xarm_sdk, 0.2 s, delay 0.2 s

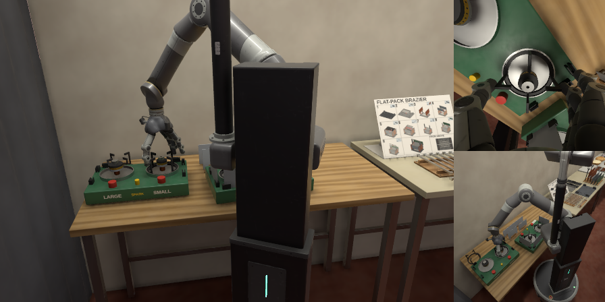R 213 559 136, 0 -1 -100, 96 -27 0, 127, tips 0 -78 176, 30 94 176, 0 72 179, -30 95 176. Base. Camera -921 -193 656, 87 35 -36, 36 -93 -3
arm.set_servo_cartesian([213.1, 559.1, 135.7, -180.0, 0.3, 74.1])
arm.set_gripper_position(707)
arm.move_thumb(0.0, -77.9, 175.6)
arm.move_index(30.3, 94.1, 175.9)
arm.move_middle(0.0, 72.1, 178.6)
arm.move_ring(-30.3, 94.9, 176.5)
base.move(0.0, 0.0, 0.0)

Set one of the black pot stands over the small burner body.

arm.set_servo_cartesian([210.7, 550.1, 173.6, -179.9, 0.3, 73.6])
arm.set_gripper_position(813)
arm.move_thumb(0.0, -85.7, 175.8)
arm.move_index(30.3, 111.1, 166.9)
arm.move_middle(0.0, 82.7, 178.6)
arm.move_ring(-30.3, 114.9, 164.5)
